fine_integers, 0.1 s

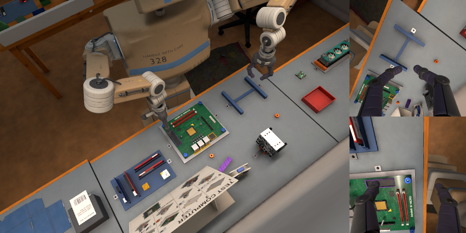R 281 -141 876, 0 -1 -100, -100 -6 0, 126, tips 0 -72 147, 0 71 148. L 310 330 991, 0 0 -100, 71 71 0, 24, tips 0 21 146, 0 -20 146. Base. Camera 794 -205 1866, -46 11 -88, 39 92 -8
28133,-14094,87591,22840,-21458,92,12610,0,-7179,14680,0,7115,14787,30963,32954,99107,12026,28993,-67,2442,0,2098,14643,0,-2004,14608,0,0,0

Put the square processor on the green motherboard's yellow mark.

28136,-14098,87590,22843,-21461,88,12610,0,-7390,14598,0,7376,14686,30962,32941,99111,12028,28994,-67,2444,0,2095,14647,0,-1950,14599,-3,12,2
